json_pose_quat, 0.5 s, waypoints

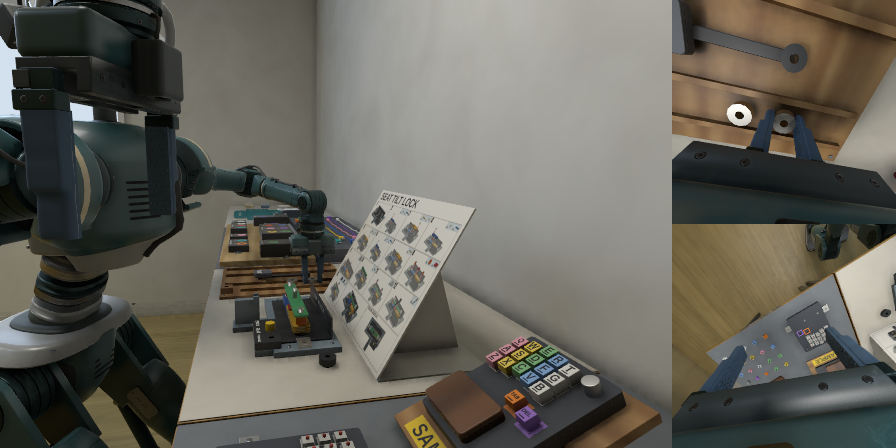R 334 -448 297, 0 0 -100, 0 100 0, 110. L 358 341 21, 0 0 -100, 95 31 0, 27. Base. Camera 518 -736 332, -9 99 -15, 100 9 1
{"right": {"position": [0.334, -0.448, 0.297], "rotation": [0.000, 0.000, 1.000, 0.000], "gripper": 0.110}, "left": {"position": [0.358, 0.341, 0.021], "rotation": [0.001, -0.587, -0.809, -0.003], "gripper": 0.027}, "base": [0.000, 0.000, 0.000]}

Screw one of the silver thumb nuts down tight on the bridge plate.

{"left": {"position": [0.359, 0.335, 0.059], "rotation": [0.000, -0.511, -0.859, -0.005], "gripper": 0.000}}
